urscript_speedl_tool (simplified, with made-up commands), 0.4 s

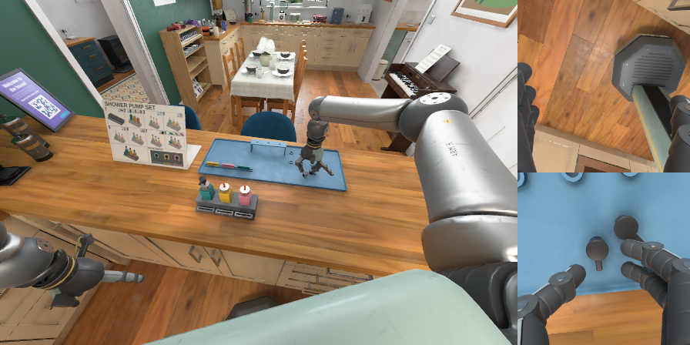R 231 595 546, 6 100 0, 99 -6 -16, 34, tips 0 -27 145, 23 25 146, 0 25 147, -23 102 130. L -404 549 82, 0 100 0, 98 0 22, 126, tips 0 76 145, 23 -74 147, 0 -74 147, -23 -74 147. Base. Camera 1588, 0 75 67, 100 0 0

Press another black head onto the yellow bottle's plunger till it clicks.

right: speedl(in_tool([0.012, 0.017, 0.003, 0.00, 0.02, -0.36]), a=5)
right: rq_move(186)
right: set_thumb([0.000, 0.000, 0.000])
right: set_index([0.000, 0.000, 0.000])
right: set_middle([0.000, 0.000, 0.000])
right: set_ring([0.000, 0.000, 0.000])
left: speedl(in_tool([0.000, 0.000, 0.000, 0.00, 0.00, 0.00]), a=5)
left: rq_move(0)
left: set_thumb([0.000, 0.000, 0.000])
left: set_index([0.000, 0.000, 0.000])
left: set_middle([0.000, 0.000, 0.000])
left: set_ring([0.000, 0.000, 0.000])
set_base([0.000, 0.000, 0.000])
